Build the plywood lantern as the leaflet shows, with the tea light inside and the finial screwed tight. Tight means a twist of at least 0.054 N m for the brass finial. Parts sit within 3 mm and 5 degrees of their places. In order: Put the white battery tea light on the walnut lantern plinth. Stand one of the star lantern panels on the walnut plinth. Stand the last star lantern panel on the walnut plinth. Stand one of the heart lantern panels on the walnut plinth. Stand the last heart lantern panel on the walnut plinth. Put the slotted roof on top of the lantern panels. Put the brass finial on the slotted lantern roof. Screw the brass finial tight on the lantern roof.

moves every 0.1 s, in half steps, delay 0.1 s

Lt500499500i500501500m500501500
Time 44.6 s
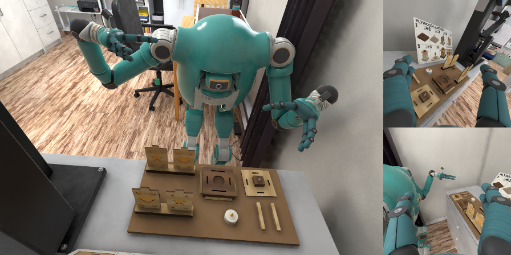C543 R460559407593507463463497407126t500425646i512574647m488574647e404622463 L570593354422507438439468573126t500575645i512426647m488426647e614651430

L491500490501502497500t500491500i500509500m500509500
L475498471500504493500t500488500i500512500m500512500
L458496449501506487500t500489500i500511500m500511500
L441494431503510483500t500491500i500511500m500511500
L433494422504512481500t500493500i500511500m500511500
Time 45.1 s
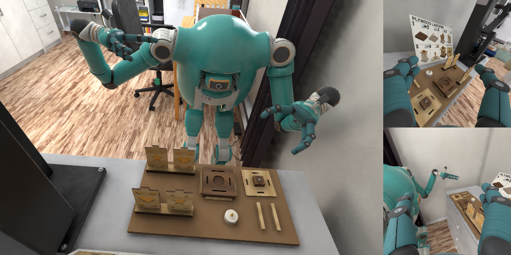C543 R460559407593507463463497407126t500425646i512574647m488574647e404622463 L563592346420513441440472575107t500563646i512438647m488438647e614649422

L431494419503510479500t500494500i500511500m500511500
L440500429502512477500t500494500i500511500m500511500e480450417
L455510448502514474500t500494500i500511500m500511500
L471520464503514472500t500493500i500511500m500511500
L482528476503516469500t500492500i500512500m500512500
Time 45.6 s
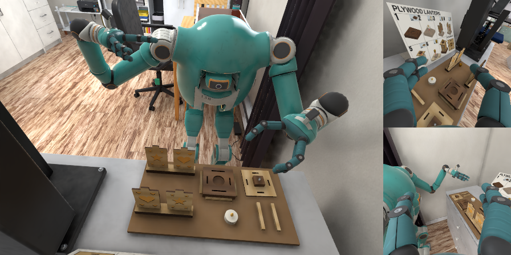C543 R460559407593507463463497407126t500425646i512574647m488574647e404622463 L548593328418532453445482582081t500553646i512455647m488455647e611635398

L486532483505518468500t500491500i500512500m500512500
L487532485504518466500t500491500i500505500m500505500
L487532485502518467500t500491500i500505500m500505500
L487532485503518469500t500491500i500504500m500504500
L487532485505518468500t500500499i500502499m500502499
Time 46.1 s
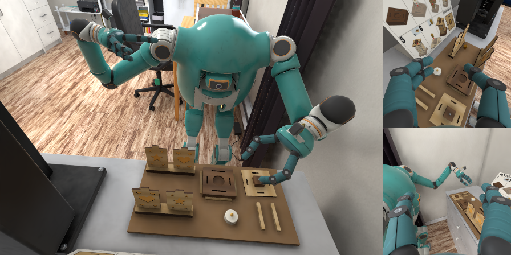C543 R460559407593507463463497407126t500425646i512574647m488574647e404622463 L544603323425558468457494590057t500541646i512466647m488466647e613624388

L486532483504518466500t500493498i500509498m500509498
L486532483504518466500t500496500i500501500m500501500
L486532483505518468500t500495500
L486534483503518469500t500497500i500500501m500500501
L484534484502518467500t500498500i500498500m500498500
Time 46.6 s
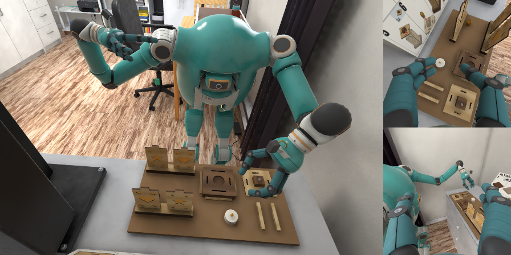C543 R460559407593507463463497407126t500425646i512574647m488574647e404622463 L541612319442580483472500596047t500534645i512470647m488470647e609612379

L486532486502518467500i500499500m500499500
L486532486503518469500
L484534484505518468500
L484532484504518466500
L483532482502518467500
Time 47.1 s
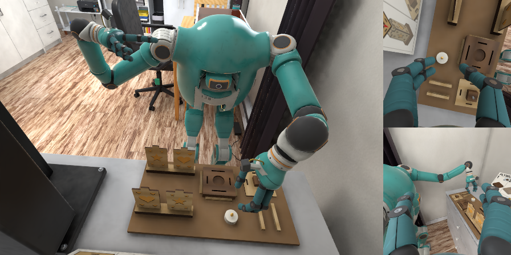C543 R460559407593507463463497407126t500425646i512574647m488574647e404622463 L537622315467594495491502600046t500532645i512469647m488469647e599601372

L484534484503516469500
L487528487501514473500
L489520491500512478500
L494514492501508487500
L498508497
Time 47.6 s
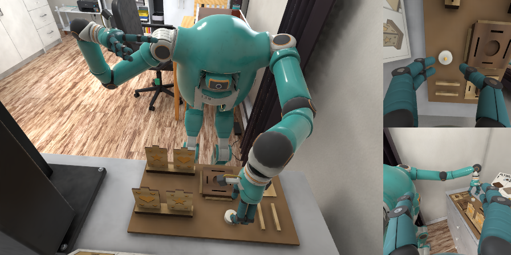C543 R460559407593507463463497407126t500425646i512574647m488574647e404622463 L534630311490600501505500600046t500532645i512469647m488469647e584591369

L500506500
hold
L500502500
L500502500
hold
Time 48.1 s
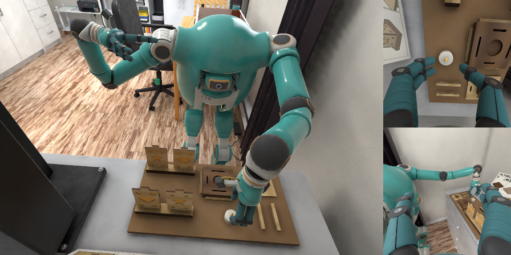C543 R460559407593507463463497407126t500425646i512574647m488574647e404622463 L534631311491600501505500600046t500532645i512469647m488469647e582590369

L500502500
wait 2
L500502500
L497518499
L494538499
L497546499
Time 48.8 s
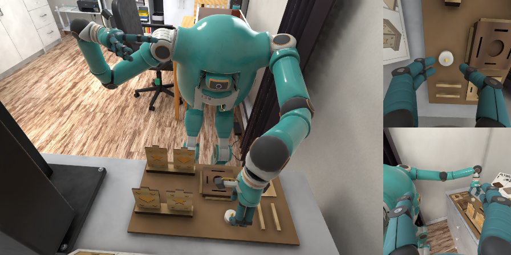C543 R460559407593507463463497407126t500425646i512574647m488574647e404622463 L534633311491600501505500600046t500532645i512469647m488469647e582591369

L499542498
L500530500
L500516500
L500506500499502498500
hold
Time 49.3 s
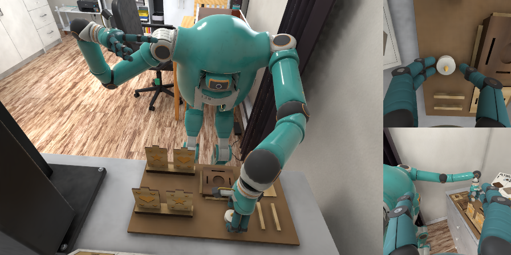C543 R460559407593507463463497407126t500425646i512574647m488574647e404622463 L533642311491600501505500600046t500532645i512469647m488469647e582596370

L500498500500500500500
L500498500
hold
hold
Lt500492500i500508500m500508500
Lt500488500i500512500m500512500
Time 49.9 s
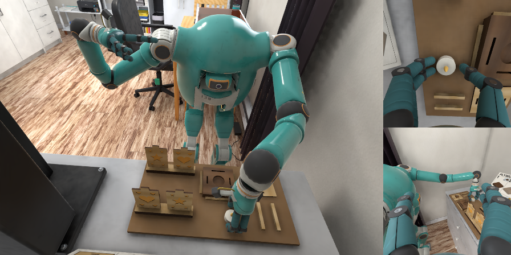C543 R460559407593507463463497407126t500425646i512574647m488574647e404622463 L533642311491600501506500600046t500532645i512469647m488469647e581595370

Lt500488500i500512500m500512500
Lt500498499i500502499m500502499
Lt500495498i500503498m500503498
Lt500491496i500506497m500506497
hold
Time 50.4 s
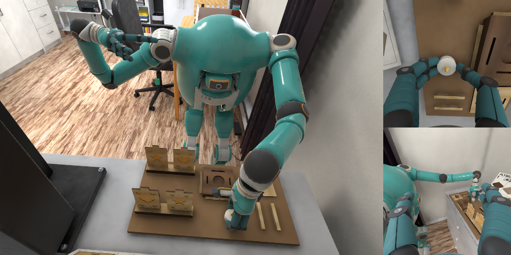C543 R460559407593507463463497407126t500425646i512574647m488574647e404622463 L533642311491600501506500600030t500525645i512477646m488477646e581595370

Li500507499m500507499
hold
hold
L500492500i500507498m500507498
L498480504
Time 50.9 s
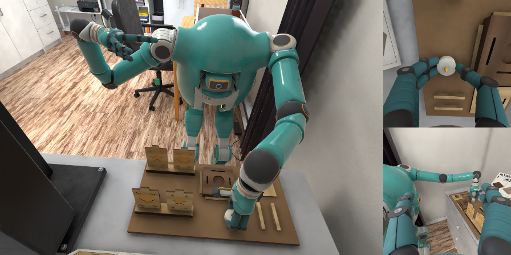C543 R460559407593507463463497407126t500425646i512574647m488574647e404622463 L533642311491600501506500600029t500524645i512477647m488477647e581595370

L494464523
L490458546
L487468567e536518503
L481482580e544512501
L480494586e544504501
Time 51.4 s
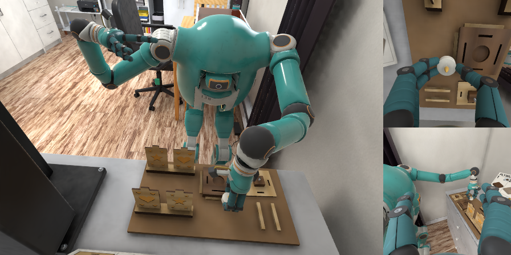C543 R460559407593507463463497407126t500425646i512574647m488574647e404622463 L530633322491600500506501600029t500524645i512478646m488477646e586597370

L483502582e537500502
L486506565e529494500
L490510543e521492498
L495508521e513490498
L499508506e509490499
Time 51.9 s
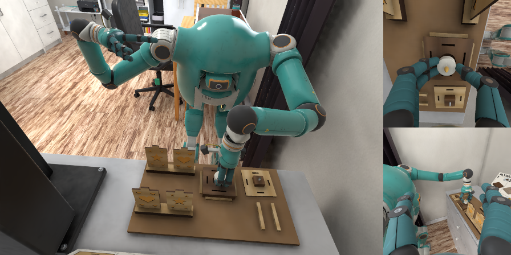C543 R460559407593507463463497407126t500425646i512574647m488574647e404622463 L527634339492600500506501600029t500524645i512478646m488477646e595597370

L500506500e506490498
L499506498e506492498
L500504500e504494499
L502502499
hold
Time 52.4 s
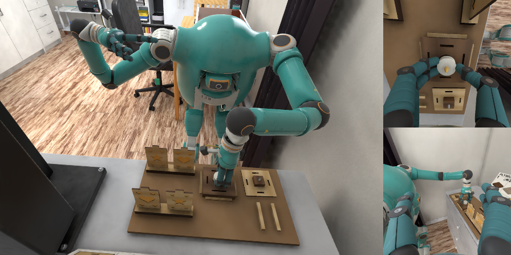C543 R460559407593507463463497407126t500425646i512574647m488574647e404622463 L526635340492600500506500600029t500524645i512478646m488477646e597595370

hold
hold
L499502498
L498504497499500498500
L499510498
L500512500
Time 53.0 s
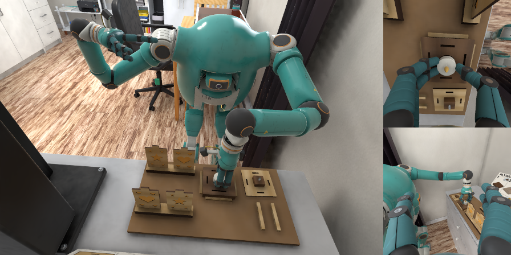C543 R460559407593507463463497407126t500425646i512574647m488574647e404622463 L526636339492600500506500600029t500524645i512478646m488477646e596595370

L500510500
L500506500
hold
hold
Lt500496499i500503499m500503499
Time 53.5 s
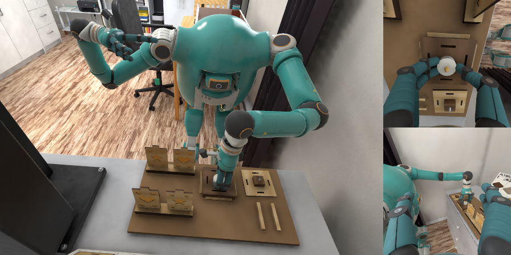C543 R460559407593507463463497407126t500425646i512574647m488574647e404622463 L526638339492600500506501600029t500524645i512478646m488478646e596595370

Lt500501500i500501500m500500501
Lt500501500i500498500m500498500
Lt500502500i500497500m500497500
Lt500503500i500496500m500495500
hold
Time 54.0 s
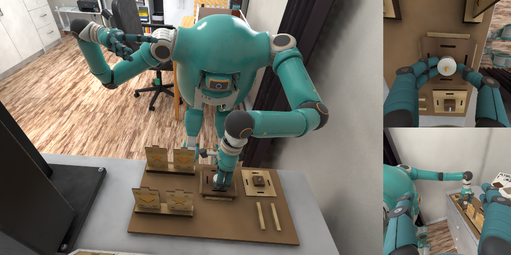C543 R460559407593507463463497407126t500425646i512574647m488574647e404622463 L526638339493600500506501600033t500526645i512476646m488477646e596595370

Lt500503500i500498500
Lt500503500m500496501
L500496500
L500488500t500502500
L500478500t500500501i500498500
L500472500
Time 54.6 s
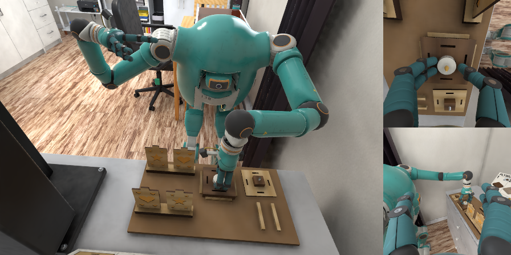C543 R460559407593507463463497407126t500425646i512574647m488574647e404622463 L526637339493600500506500600040t500530645i512473646m488472646e596595370

L490462509499500503500e500472493
L471450529501500509500e499462491
L451444538501500512500e486468493
L432444536502500513500t500501500
L418446529503500515500
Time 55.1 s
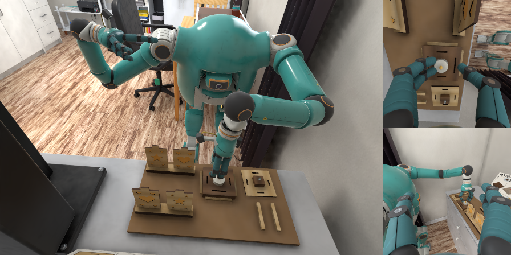C543 R460559407593507463463497407126t500425646i512574647m488574647e404622463 L520625344487599500506501600041t500529646i512472646m488472646e595588368

L414450522501500516500
L410456517501500516500
L406462515501500516500
L405468513501500516500
L404478512501500516500
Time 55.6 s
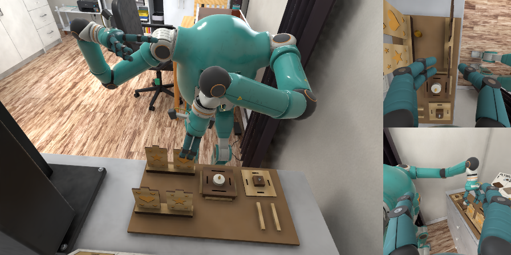C543 R460559407593507463463497407126t500425646i512574647m488574647e404622463 L496612350473596502506500600042t500530646i512472646m488472646e578583368

L415488509500500514500
L434496506499500510500
L461500502500500507500
L483502500
L497504499
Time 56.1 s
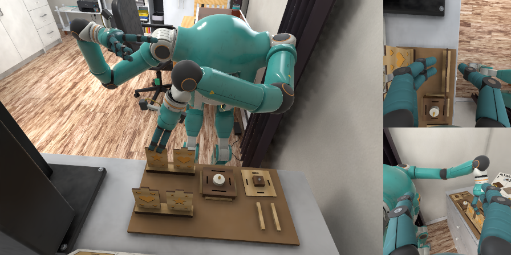C543 R460559407593507463463497407126t500425646i512574647m488574647e404622463 L476609352463593503506499600042t500530646i512472646m488472646e564581371

hold
L502502499
hold
hold
hold
L498518501t500492500i500508500m500508500e504504499
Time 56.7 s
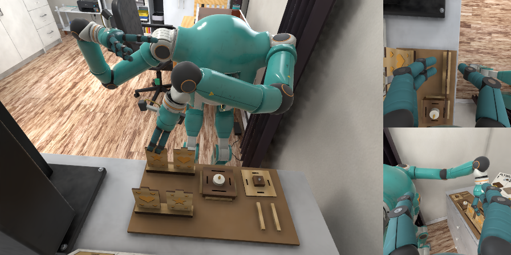C543 R460559407593507463463497407126t500425646i512574647m488574647e404622463 L475610351462593502506500600042t500530646i512472646m488472646e564581371

L498536501499500498500t500488500i500512500m500512500
L500544500t500488500i500512500m500512500
L500542500t500498500i500502500m500502500
L500526500t500494498i500504499m500504499
Lt500499500i500501500m500501500
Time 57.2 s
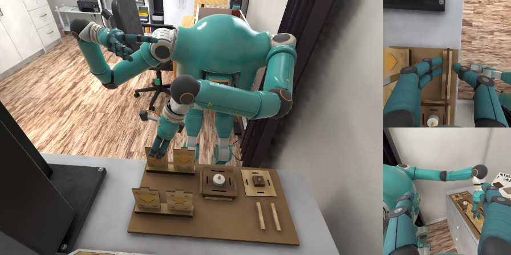C543 R460559407593507463463497407126t500425646i512574647m488574647e404622463 L475619351463593502506500600021t500520646i512482647m488482647e565585372

Lt500494499i500504499m500504499
Lt500493498i500506498m500506498
Lt500500501i500501500m500501500
Lt500498500i500503500m500502500
Lt500499502i500502502m500502502
Lt500496501i500503501m500503501
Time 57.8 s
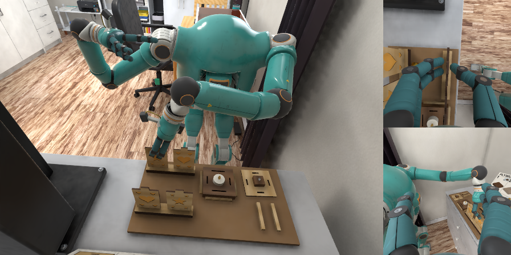C543 R460559407593507463463497407126t500425646i512574647m488574647e404622463 L475619351463593502506500600011t500514645i512486646m488486646e565586372

Lt500496501i500504501m500504501
Lt500495500i500505500m500505500
Lt500494500i500506500m500505500
Li500506500m500506500
Lt500495497i500504498m500504498
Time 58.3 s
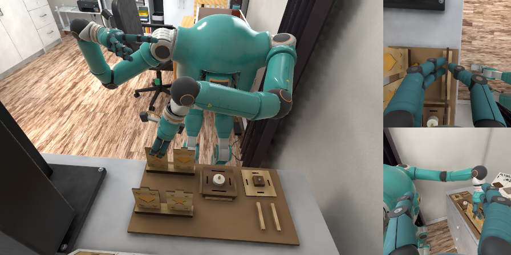C543 R460559407593507463463497407126t500425646i512574647m488574647e404622463 L475619351463593502506500600001t500509646i512491647m488491647e565586372

Lt500487493i500510495m500510495
Lt500480488i500515492m500515492
Lt500479488i500516492m500516492
L500496500t500479488i500516492m500516492
L500482500
L504466502
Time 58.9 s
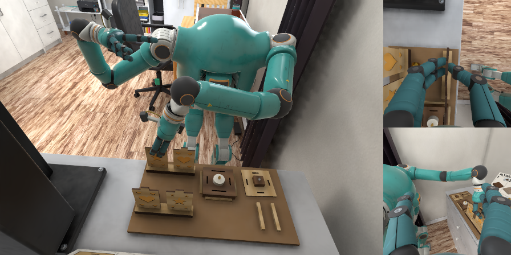C543 R460559407593507463463497407126t500425646i512574647m488574647e404622463 L475618351463593502506500600000t500507645i512492647m488492646e565586372

L524456518
L549454530
L576466524498498501500
L592482511
L602494501e593514488
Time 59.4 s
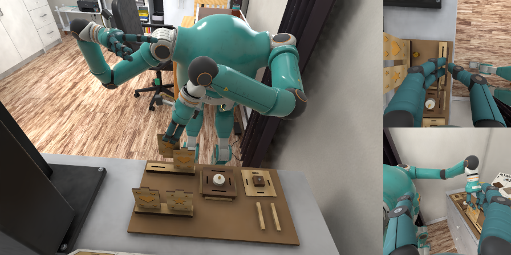C543 R460559407593507463463497407126t500425646i512574647m488574647e404622463 L488608356463593500505502600000t500507645i512492647m488492646e574584369

L603500496500500500500e595512494
L603502491
L600502488499500498500
L596508481499498498500
L588512472
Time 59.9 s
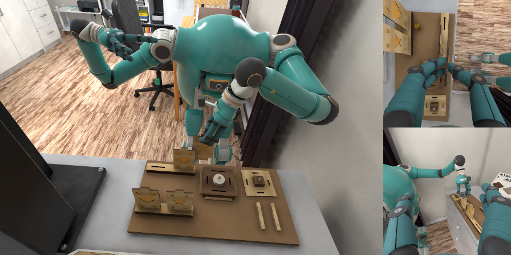C543 R460559407593507463463497407126t500425646i512574647m488574647e404622463 L515608354462593498504504600000t500507645i512492647m488492646e600588369

L564516469
L536520471
L515518483
L503512493
L500506500
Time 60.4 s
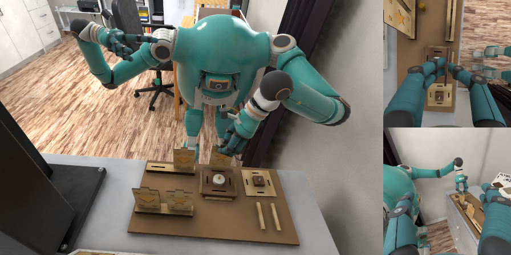C543 R460559407593507463463497407126t500425646i512574647m488574647e404622463 L528612348463593498504503600000t500507645i512492647m488492646e612591372

L498504501
hold
L500502500
L500502500
hold
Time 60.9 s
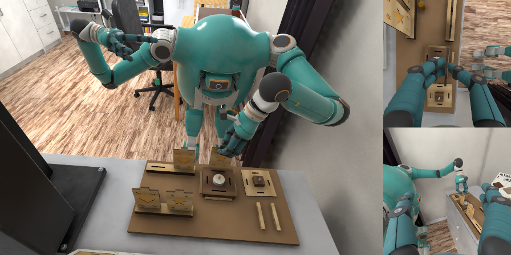C543 R460559407593507463463497407126t500425646i512574647m488574647e404622463 L528613348463593498504503600000t500507645i512492647m488492646e612592372

hold
L499500498
L501502497
L501504497
L500504500
L500506500
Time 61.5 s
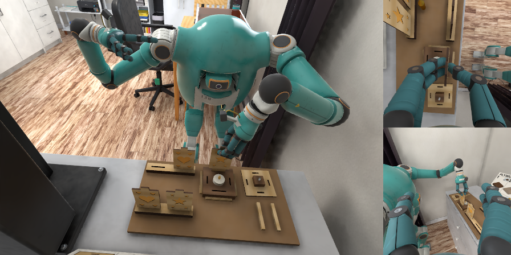C543 R460559407593507463463497407126t500425646i512574647m488574647e404622463 L528614348463593498504503600000t500507645i512492647m488492646e612592372

L500506500
L500506500
L500506500
hold
hold
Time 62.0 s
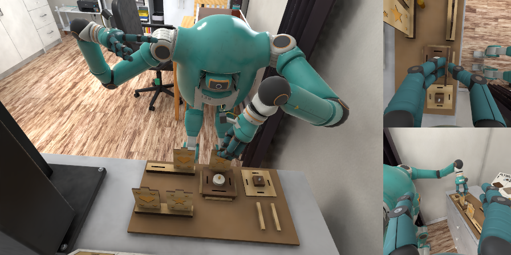C543 R460559407593507463463497407126t500425646i512574647m488574647e404622463 L528616348463593498504503600000t500507645i512492647m488492646e612593372

hold
L500510500
L500518500
L500516500
L500508500498500501500
hold
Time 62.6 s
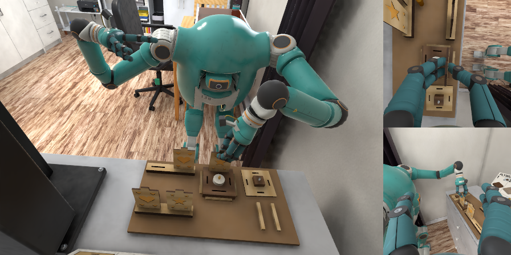C543 R460559407593507463463497407126t500425646i512574647m488574647e404622463 L528618348463593498504503600000t500507645i512492647m488492646e613595373

hold
hold
R503506491501500504500t500508500i500492500m500492500 Lt500490495i500509496m500508496
R508510480502498506500t500512500i500488500m500488500 L500498500t500501500i500501500m500501500
R512514471501498509500t500511500i500489500m500489500 L500488500t500502500i500499500m500499500
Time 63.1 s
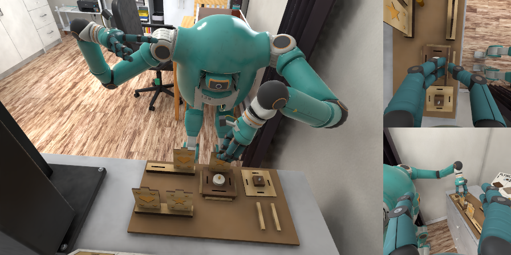C543 R460560406592508463463497407126t500427646i512572647m488572647e404622463 L528618348462593498504504600000t500507645i512492647m488492646e613595373

R511518463503498512500t500509499i500490499m500490499 L500476500t500502500i500497500m500497500
R514522457506496516500t500507500i500489500m500489500 L500466500t500503500i500496500m500496500
R518526452504494517500t500506500i500489500m500489500 L501462502t500505500i500494500m500495500
R519528446503496519500t500506500i500488500m500488500 L501456516i500496500
R521528445503496519500t500507500i500489500m500489500e478454474 L502454535
